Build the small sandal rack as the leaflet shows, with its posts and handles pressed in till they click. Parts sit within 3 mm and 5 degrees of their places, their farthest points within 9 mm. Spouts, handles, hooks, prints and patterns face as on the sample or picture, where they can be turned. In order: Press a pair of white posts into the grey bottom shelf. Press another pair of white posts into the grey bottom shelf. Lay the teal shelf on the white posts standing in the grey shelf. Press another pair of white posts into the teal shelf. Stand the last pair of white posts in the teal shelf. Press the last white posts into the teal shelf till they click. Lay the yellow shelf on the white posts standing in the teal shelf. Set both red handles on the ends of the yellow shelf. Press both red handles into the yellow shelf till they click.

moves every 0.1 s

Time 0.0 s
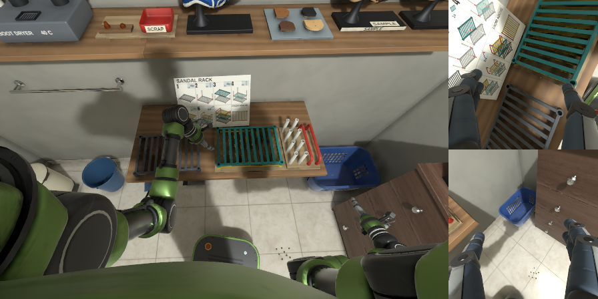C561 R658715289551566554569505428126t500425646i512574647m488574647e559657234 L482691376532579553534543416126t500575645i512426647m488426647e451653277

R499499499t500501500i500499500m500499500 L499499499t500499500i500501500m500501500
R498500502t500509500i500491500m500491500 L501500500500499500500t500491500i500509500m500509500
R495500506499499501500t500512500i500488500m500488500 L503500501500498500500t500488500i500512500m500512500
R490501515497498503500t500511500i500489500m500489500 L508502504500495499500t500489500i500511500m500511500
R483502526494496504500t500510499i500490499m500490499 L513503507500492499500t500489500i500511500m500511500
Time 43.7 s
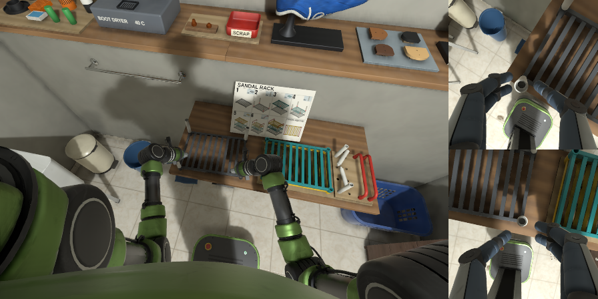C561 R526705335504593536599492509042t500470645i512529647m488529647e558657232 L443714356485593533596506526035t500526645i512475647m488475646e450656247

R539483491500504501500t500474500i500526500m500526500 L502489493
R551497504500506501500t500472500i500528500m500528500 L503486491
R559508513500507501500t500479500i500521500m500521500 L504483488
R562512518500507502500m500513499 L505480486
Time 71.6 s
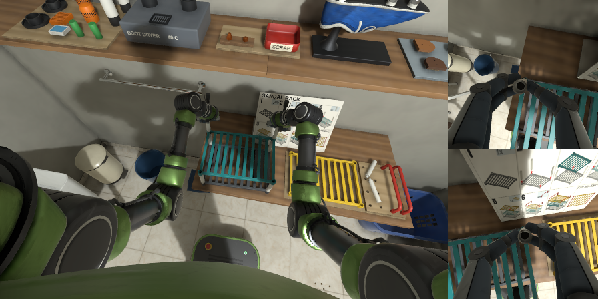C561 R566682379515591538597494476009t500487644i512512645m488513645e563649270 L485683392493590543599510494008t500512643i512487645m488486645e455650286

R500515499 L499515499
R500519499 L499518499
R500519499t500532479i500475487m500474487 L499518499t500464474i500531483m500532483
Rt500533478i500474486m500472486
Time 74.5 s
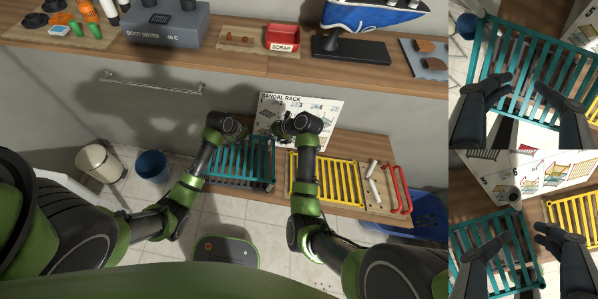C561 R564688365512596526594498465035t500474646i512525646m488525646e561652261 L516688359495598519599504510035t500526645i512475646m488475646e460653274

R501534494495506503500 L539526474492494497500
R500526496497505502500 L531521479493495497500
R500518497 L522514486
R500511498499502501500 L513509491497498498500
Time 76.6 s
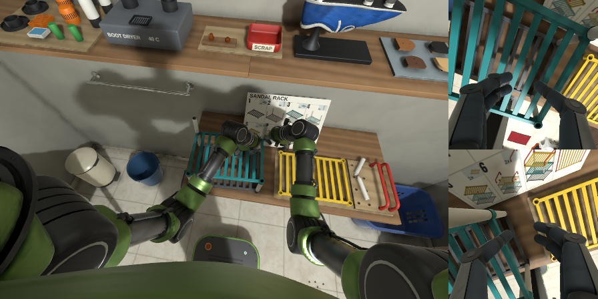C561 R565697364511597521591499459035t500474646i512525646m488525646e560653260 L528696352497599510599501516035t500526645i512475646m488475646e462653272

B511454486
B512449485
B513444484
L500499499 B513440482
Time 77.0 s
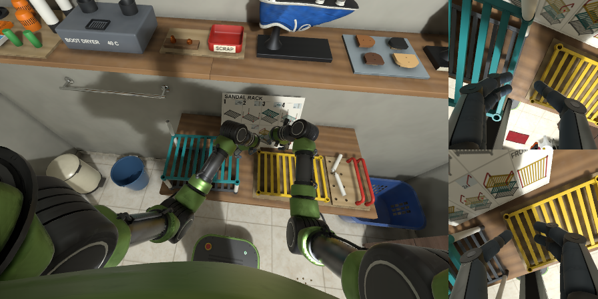C561 R564697364511597521591499459035t500474646i512525646m488525646e559653260 L527696352497599510599501516035t500526645i512475646m488475646e460653272

B514438481
B514436481
B515435480
B515435480
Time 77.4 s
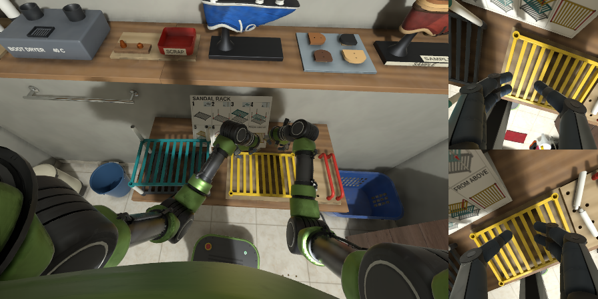C561 R564697364510597522591499459035t500474646i512525646m488525646e557653260 L527696352497599511599502516035t500526645i512475646m488475646e459653272

B515436481
B514438482
B513441482
B512444483
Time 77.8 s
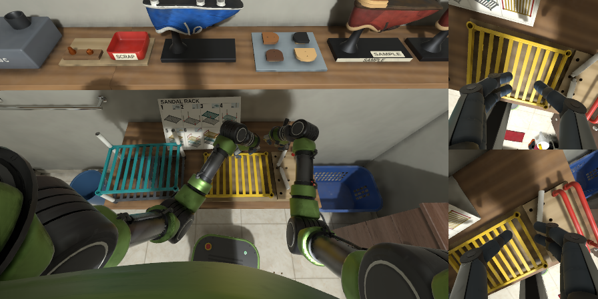C561 R563697364510597521591499459035t500474646i512525646m488525646e557653259 L527696352497599510599502516035t500526645i512475646m488475646e459653272

B512449485
B511454486
B509460488
B508467490
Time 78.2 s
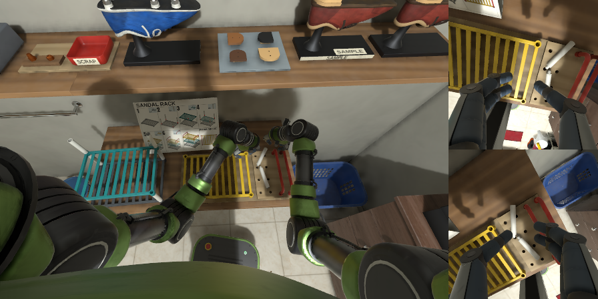C561 R563697364510597521591499459035t500474646i512525646m488525646e558653259 L526696352496599510599502516035t500526645i512475646m488475646e459653272

B506474492
B504481494
B503489497
hold
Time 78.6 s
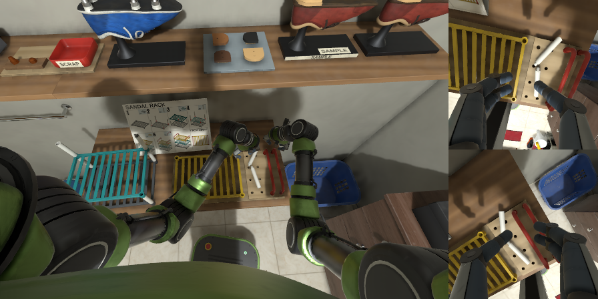C561 R563697364510597522591499459035t500474646i512525646m488525646e560653260 L526695352496599511599502516035t500526645i512475646m488475646e461653273

hold
L499503499 B500500500
L503507497499499500500
L510516494498499500500
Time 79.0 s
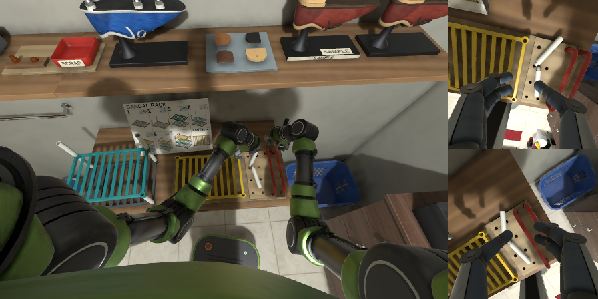C561 R564697364511597522591499459035t500474646i512525646m488525646e562653260 L528697352497599510599502516035t500526645i512475646m488475646e464653273

L515525491498498499500
L519535489497498498500
L522543486496497498500
L524547485495496498500
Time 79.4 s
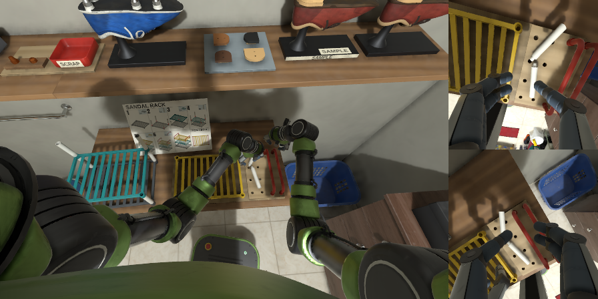C561 R564697364510597522591499459035t500474646i512525646m488525646e561653260 L534709348498600506598501519035t500526645i512475646m488475646e464653273

L524548485495496498500
L522544486496497498500
L519537488497497498500
L514526491498498498500
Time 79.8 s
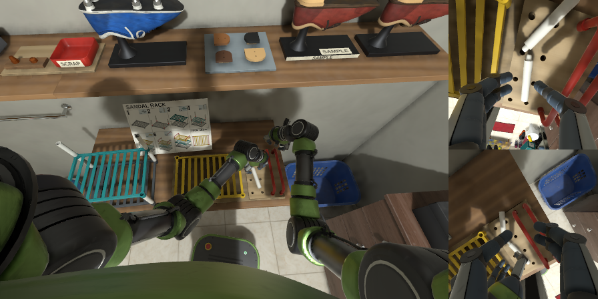C561 R564697364511597522591499459035t500474646i512525646m488525646e561653260 L541724344499600501597501523035t500526645i512475646m488475646e468651275

L508517493
L504509496499499499500
hold
hold
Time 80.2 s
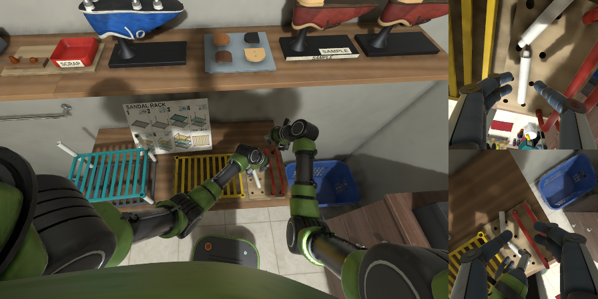C561 R564697364510597522591499459035t500474646i512525646m488525646e561653260 L543727342500600499597500524035t500526645i512475646m488475646e470651276

hold
L499503499
L500508499
L500513499
L500516499
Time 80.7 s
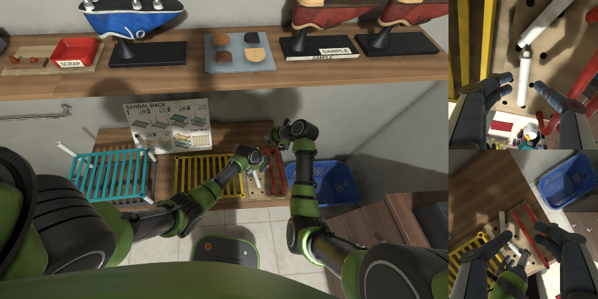C561 R564697364510597522591499459035t500474646i512525646m488525646e561653260 L543730343500600499597500524035t500526645i512475646m488475646e470651276

L499517499
L499515499t500496500i500504500m500503500
L499513499t500488500i500511500m500511500
L499511499t500488500i500511500
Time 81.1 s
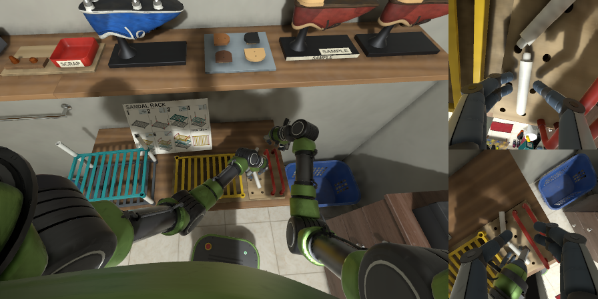C561 R564697364510597522591499459035t500474646i512525646m488525646e561653260 L543735342500600499597500524028t500523646i512478646m488477646e472650278

Lt500499500i500501500m500501500
Lt500488495i500510497m500509497
Lt500473485i500522491m500522491
L500500499t500460472i500534482m500534483
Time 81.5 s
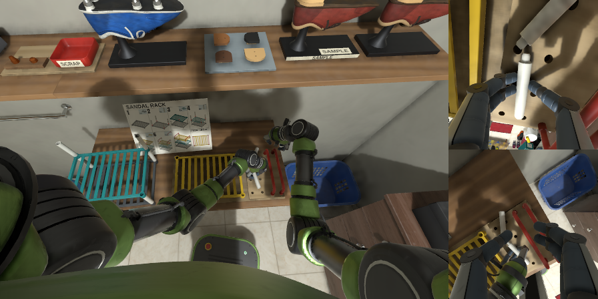C561 R564697364510597522591499459035t500474646i512525646m488525646e561653260 L543737342500600499597500524014t500515644i512484646m488483646e472650278

Lt500460471i500535480m500534481
L500498499t500462473m500534481
L499494499t500463474
L499488499
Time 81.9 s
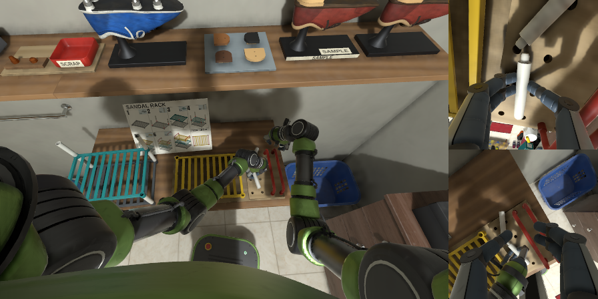C561 R564697364510597522591499459035t500474646i512525646m488525646e561653260 L543737342500600499597500524013t500513643i512484646m488484646e472650278

L499476499
L499463499
L496451500500499498500
L491445501499497497500
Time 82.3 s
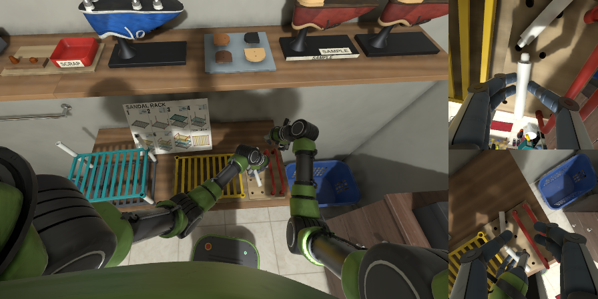C561 R564697364510597522591499459035t500474646i512525646m488525646e561653260 L543726342501600499597499524013t500513643i512484646m488484646e469651275

L479450504498493493500
L467459506497489488500
L458471508496487485500
L455478508495486483500
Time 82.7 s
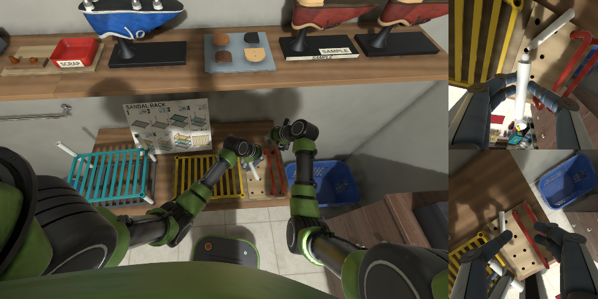C561 R564697364510597522591499459035t500474646i512525646m488525646e561653260 L534711345513599497593489534012t500513643i512484646m488484646e461654269

L455481509495485483500
L455482509495485483500
L456483509495485484500t500464475m500535480
L456484508495485484500
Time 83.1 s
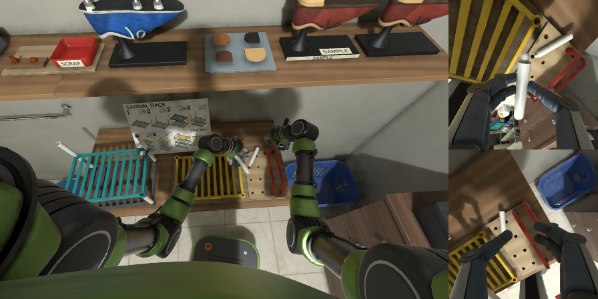C561 R564697364510597522591499459035t500474646i512525646m488525646e562653260 L520705348533594495582474551013t500513643i512484646m488484646e453656262

L456484508496484484500
L455484508496484483500
L455483508496485483500
L455484507495485483500
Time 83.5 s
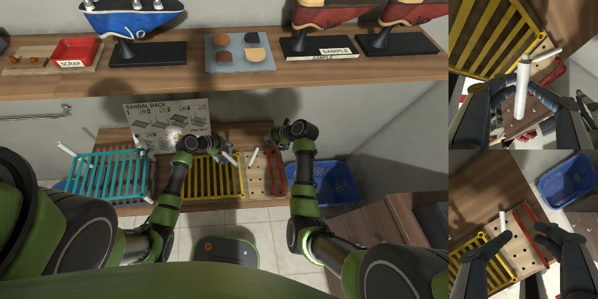C561 R564697364510597522591499459035t500474646i512525646m488525646e562653260 L506700351551586497565463566013t500513643i512484646m488484646e449656256

L456484508495485484500
L456484508495485484500
L457483508495485484500
L457484507495485483500
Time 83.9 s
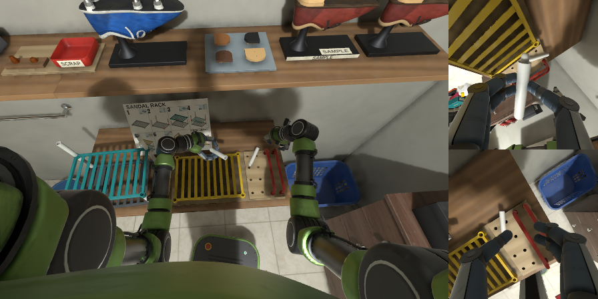C561 R564697364510597522591499459035t500474646i512525646m488525646e562653260 L491694355567574503545457578013t500513643i512484646m488484646e449657253

L456484507496485483500
L456484507496485483500
L456484507495485484500t500464476i500536479
L457484507495485483500
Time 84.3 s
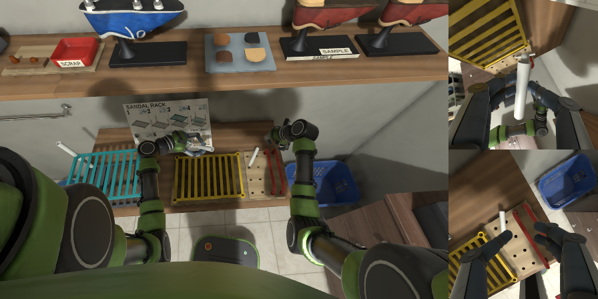C561 R564697364510597522591499459035t500474646i512525646m488525646e562653260 L477688358579560512521455587013t500513643i512484646m488484646e449657252

L457484508495485483500
L457484508496484483500
L458484507495484484500
L458484507495485484500
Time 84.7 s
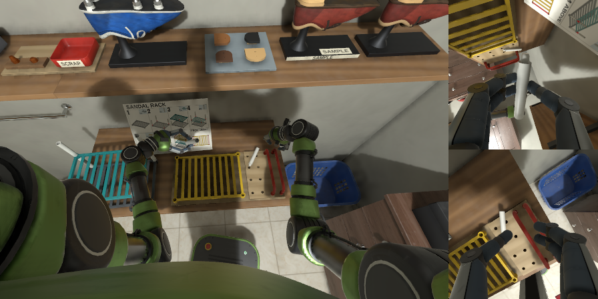C561 R564697364510597521591499459035t500474646i512525646m488525646e562653260 L462683361586544524496459591013t500513643i512484646m488484646e449657253

L458484507495485484500
L458484507496485484500
L462486506496486485500
L468487505497488487500
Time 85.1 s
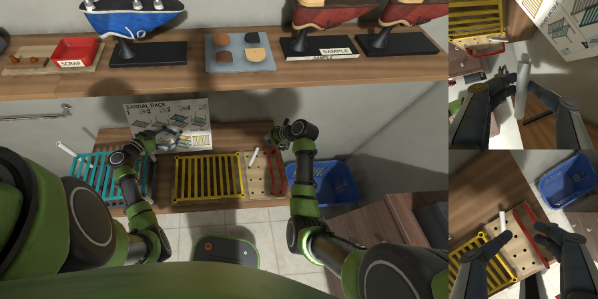C561 R564697364511597522591499459035t500474646i512525646m488525646e562653260 L448677365588530537473467590013t500513643i512484646m488484646e448656254

L477491503497492491500
L485493502498494494500
L492496501t500465477m500536479
hold
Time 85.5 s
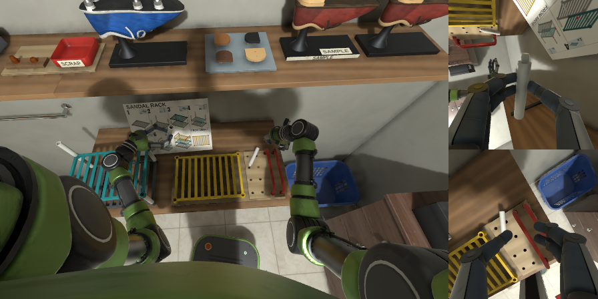C561 R564697364511597522591499459035t500474646i512525646m488525646e562653260 L442675366587523543463472589013t500513643i512484646m488484646e447656254

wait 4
L501499498
L502499498
hold
hold
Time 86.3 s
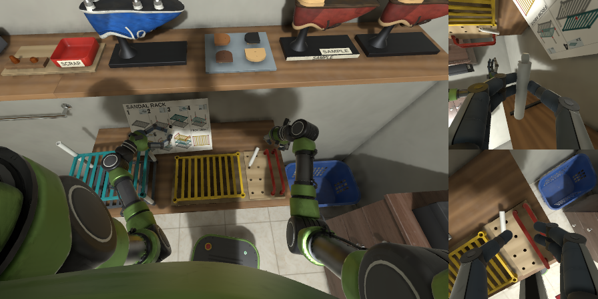C561 R564697364511597522591499459035t500474646i512525646m488525646e562653260 L442675366587523544463473589013t500513643i512484646m488484646e447656254

hold
R498503499
R495507499
R489515500499501501500
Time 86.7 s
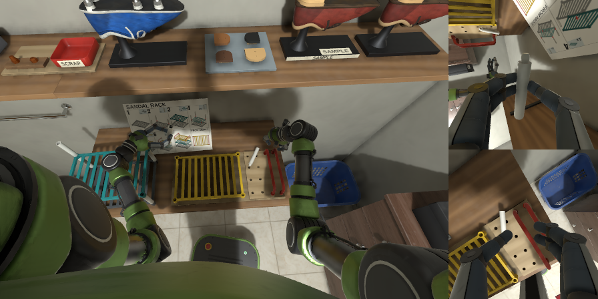C561 R563699364511597521591499459035t500474646i512525646m488525646e562653260 L442675366587523544463473589013t500513643i512484646m488484646e447656254

R483522500
R476532501498502501500 Lt500465478i500536478m500536478
R471540502498502501500
R468545502498503502500
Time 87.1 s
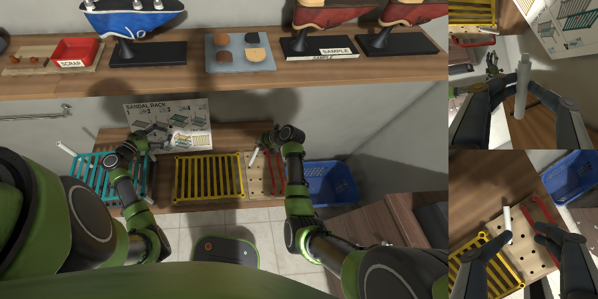C561 R555710365510598519590499457035t500474646i512525646m488525646e560653261 L442675366587523544463473589013t500514643i512484646m488484645e447657254

R468545502498503502500
R471541501498502502500
R475534501499502501500
R482525500499501501500
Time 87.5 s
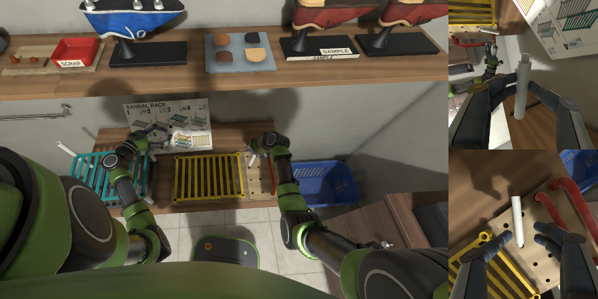C561 R545724366509598516589499455035t500474646i512525646m488525646e558652264 L442675366587523544463473589013t500514643i512484646m488484645e447656254

R489516499
R494508499
hold
hold
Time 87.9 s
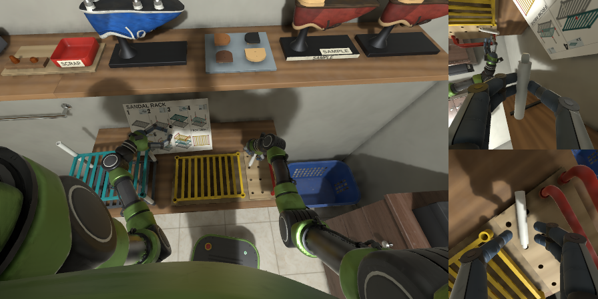C561 R543727366508598516589500455035t500474646i512525646m488525646e557651265 L442675366587523544463473589013t500514643i512484646m488484645e447656254

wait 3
R501499499
R502499499
hold
hold
Lt500465479i500536477
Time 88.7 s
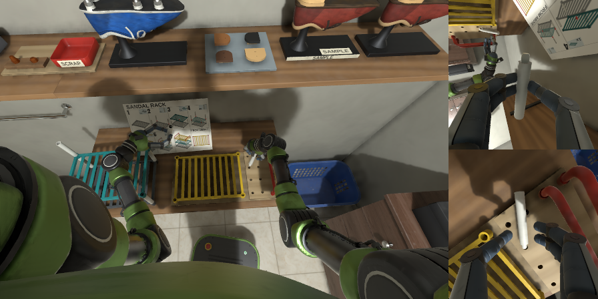C561 R543727366508598516589500455035t500474646i512525646m488525646e557651265 L442675366587523544463473589013t500514643i512484646m488484645e447656254

hold
hold
R500503499500501500500
R500507499
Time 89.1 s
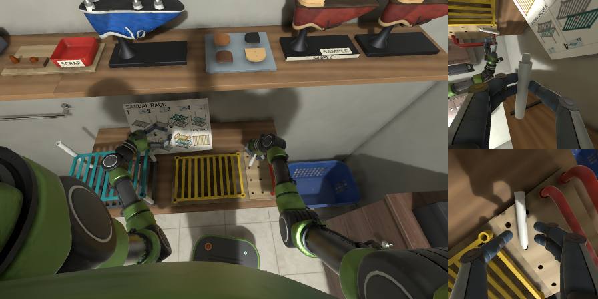C561 R543727366508598515589500454035t500474646i512525646m488525646e557651265 L442675366587523544463473589013t500515644i512485645m488485645e447656254

R499513500
R499516500
R500517499
R501516499t500504500i500496500m500497500
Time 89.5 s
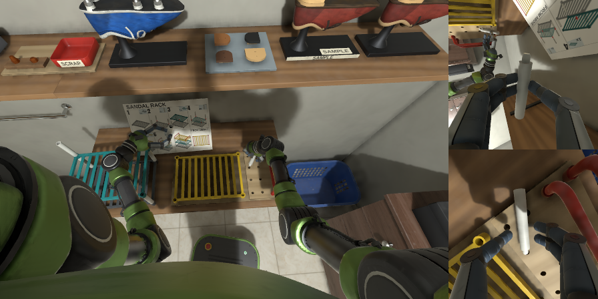C561 R543733366508598515589500454035t500474646i512525646m488525646e557650267 L442675366587523544463473589013t500515644i512485645m488485645e447656254

R501514499t500512500i500488500m500489500
R500511499t500512500
R500507499t500505498i500497499m500497499 Lt500463477i500535479
Rt500519491i500485494m500485494
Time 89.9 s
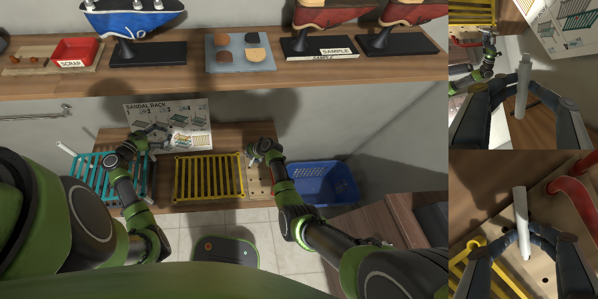C561 R543736367508598515589500454017t500483645i512516646m488517646e557650269 L442675366587523544463473589013t500515644i512485645m488485645e447656254

Rt500532481i500475488m500474488
Rt500539472i500466482m500466482
Rt500538473i500466482m500466482
Ri500466481m500466481
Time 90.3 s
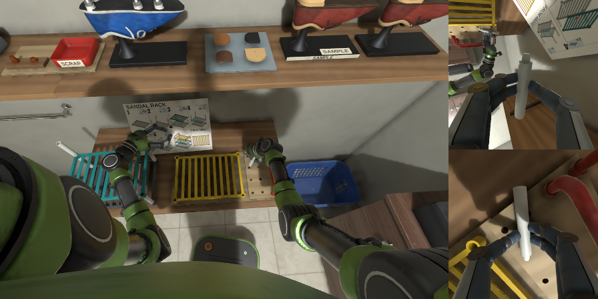C561 R543736367508598515589500454011t500488642i512515646m488516646e557650269 L442675366587523544463473589013t500515644i512485645m488485645e447656254

R501496498t500536475 L500499498500500499500
R500490498t500535476i500465480m500464480
R500478499500500501500 L498499498500499499500
R500466500 L497499498500499499500
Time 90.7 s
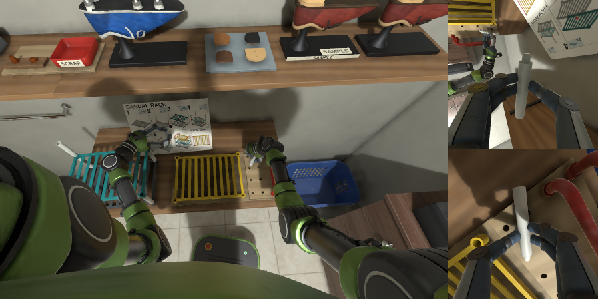C561 R543732366508599515589500454010t500488642i512515646m488516646e557650267 L442675366587522544462473588013t500515644i512485645m488485645e447656254

R500454499501500500500 L496499497500498498500
R499447497503499500500 L495500497500498498500
R495446494508497499500 L494500497499498497500
R492449492513496499500 L493500497499497497500
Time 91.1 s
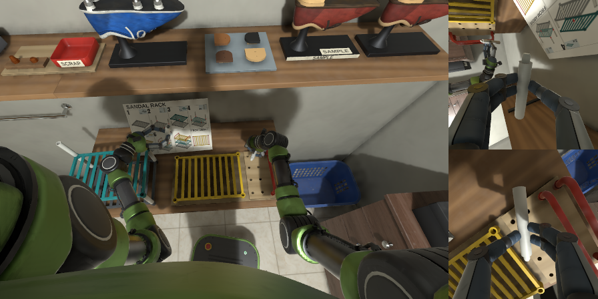C561 R542715366508597521590502456010t500488642i512515646m488516646e557652261 L440675365587520546459475588013t500515644i512485645m488485645e448656254

R489456490517494498500 L492499496499497496500
R488463489519494498500 L490499495499496496500
R487468488520493498500 L489499495499496495500
R487470488520493498500t500534477m500464479 L488500495499496495500
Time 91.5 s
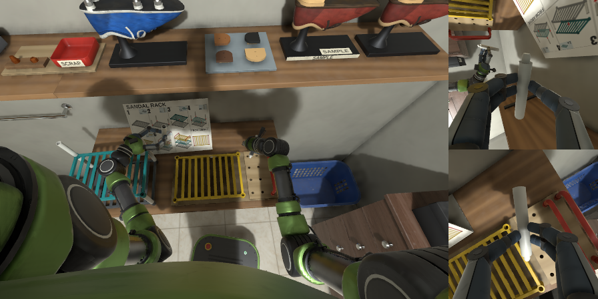C561 R538703363508590542593509463010t500488642i512515646m488516646e557655249 L436675365585516549454478586013t500515644i512485645m488485645e448657253

R487471488521493498500 L488500495499495495500
R487471488521493498500 L487500495499495495500
R488471488521493497500 L488500496498495494500
R488470488521493498500 L489499496499496495500
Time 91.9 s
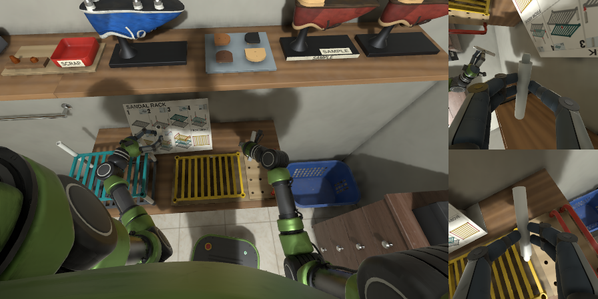C561 R533693360507577563596513474010t500488642i512514646m488516646e558657236 L432675364583512554448483584013t500515644i512485645m488485645e448657253

R488471488521493498500 L490499496499496495500
R488471488521493498500 L492499496499497496500
R488472489521493498500 L493500496499497497500
R488472489520493498500 L494500497499497497500
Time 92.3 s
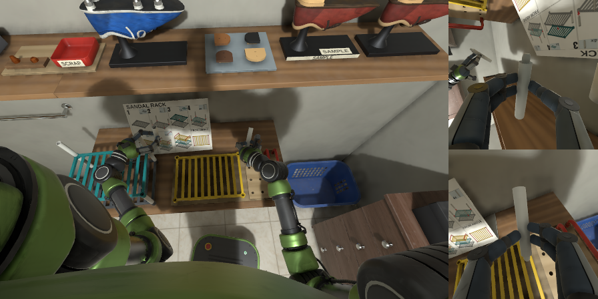C561 R529683357503560580598515485010t500488642i512514646m488516646e559656226 L429675363582509557444486582013t500515644i512485645m488485645e449657253

R490475490518494498500 L495500497
R491479491515495498500t500534478m500464478 L496499498
R494484494512496498500 L497499498500499499500
R496489496508497499500
